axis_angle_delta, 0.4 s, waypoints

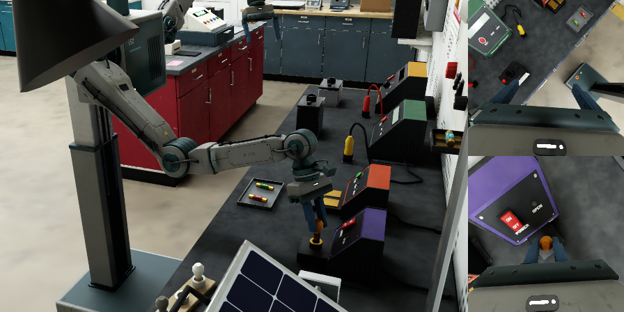R 808 -370 958, 31 -22 -93, -54 -84 2, 26. L 442 388 1263, 32 -30 -90, -79 -61 -8, 110. Camera 940 -1378 1611, -30 86 -42, 94 33 0

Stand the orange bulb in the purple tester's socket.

right position: -0.2 -0.1 -1.0; gripper: 2.1
left position: 0.0 0.0 0.0; rotation: 0.56 -0.83 0.04 0.1
